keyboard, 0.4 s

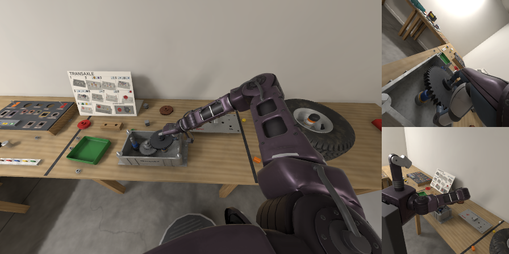R -118 541 372, -23 97 10, -97 -23 2, 29, tips 14 11 93, 13 69 95, 5 38 53, -9 36 47, -18 35 42. Base. Head -20 50. Camera 670, 0 77 64, 100 0 0

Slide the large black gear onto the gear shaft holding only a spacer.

> r1 x15
